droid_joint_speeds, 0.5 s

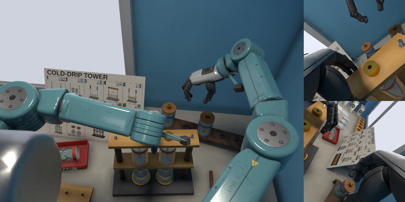R joints 107 42 -100 49 133 -81 -73, 586 -310 311, 0 0 -100, 21 98 0, 37, tips 15 21 124, 24 73 125, 6 73 125. L joints 107 -22 -93 76 66 -94 105, 425 -181 286, 0 -1 -100, -99 -14 0, 69, tips 15 -4 124, 24 -89 126, 6 -89 125. Torso joints 329. Base. Camera 15 -220 894, 68 8 -73, 12 -99 1

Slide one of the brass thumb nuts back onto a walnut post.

[0.00, 0.00, 0.00, 0.00, 0.00, 0.00, 0.00, 0.62, 0.000, 0.000, 0.000, 0.000, 0.000, 0.000, 0.000, 0.000, 0.000, 0.08, 0.07, 0.11, 0.07, 0.05, -0.08, -0.05, 0.31, 0.002, -0.012, 0.000, 0.000, 0.003, 0.000, 0.000, 0.006, 0.000, 0.000, 0.000, 0.000, 0.000]
